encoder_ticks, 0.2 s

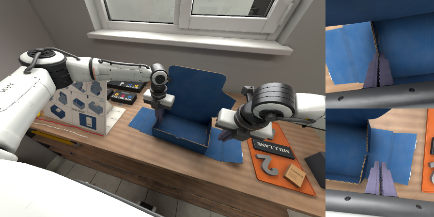R joints 95 39 -97 118 -103 81 -95, 445 -129 872, 26 1 -97, -7 -100 -3, 4. L joints 92 33 -103 91 92 -78 53, 492 159 815, 0 0 -100, -7 -100 0, 2. Torso joints 305. Base. Camera 145 25 1276, 67 22 -71, 32 -95 0
3127,2492,944,3394,875,2975,963,4,3099,2428,871,3088,3095,1161,2654,2,305,0,0,2048

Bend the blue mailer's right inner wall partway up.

3111,2543,967,3265,1011,2973,769,0,3091,2426,865,3086,3087,1171,2658,0,304,0,0,2048
